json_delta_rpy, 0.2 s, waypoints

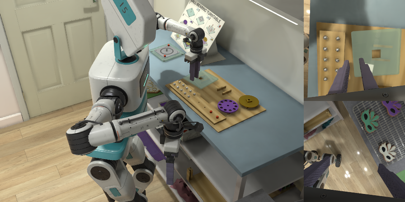R 323 -392 197, 0 0 -100, 0 -100 0, 128. L 337 390 75, 0 1 -100, 58 82 0, 26. Base. Camera 428 -1289 1194, -15 78 -61, 98 18 -2

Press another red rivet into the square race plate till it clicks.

{"right": {"position": {"x": -0.7, "y": -0.2, "z": -0.6}}, "left": {"position": {"x": 26.9, "y": -48.4, "z": -0.2}, "rotation": {"roll": -0.6, "pitch": -0.3, "yaw": 1.2}}, "base": {"forward": 0.4, "left": 0.0, "turn_left": 0.1}}
